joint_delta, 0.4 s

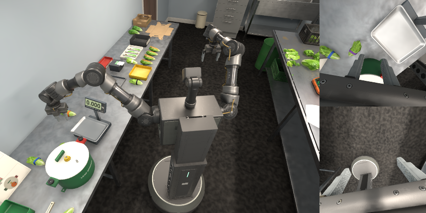R joints 144 10 -146 65 -85 63 120, 565 -284 362, 0 0 -100, 0 -100 0, 110. L joints -12 144 -90 84 24 58 -64, 137 786 251, -1 0 -100, 9 -100 0, 40. Torso joints 637. Base. Camera -646 267 1146, 68 -9 -73, -11 -99 2

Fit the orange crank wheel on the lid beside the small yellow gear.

R500500499499500501500500 L453465662364441586651500 B500500500
